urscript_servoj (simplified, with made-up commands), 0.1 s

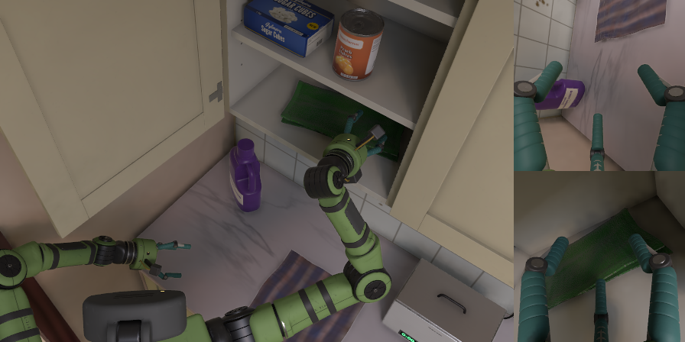R joints 29 100 34 106 -133 103 34, 316 -613 684, 56 -80 -23, -81 -59 6, 78. L joints 114 9 -134 101 -137 -22 25, 407 -156 243, -13 -85 -51, -82 38 -43, 92. Torso joints 881. Camera -307 -61 1534, 56 -25 -79, -39 -92 2
right: servoj([0.5028, 1.7536, 0.5933, 1.8475, -2.3156, 1.7895, 0.5967])
right: rq_move(61)
left: servoj([1.9913, 0.1575, -2.3413, 1.7679, -2.3980, -0.3888, 0.4329])
left: rq_move(24)
set_torso([0.881])

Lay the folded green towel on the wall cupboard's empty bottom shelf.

right: servoj([0.6151, 1.7158, 0.6495, 2.0762, -2.2407, 1.8943, 0.5707])
right: rq_move(34)
left: servoj([1.9910, 0.1588, -2.3405, 1.7695, -2.3977, -0.3874, 0.4315])
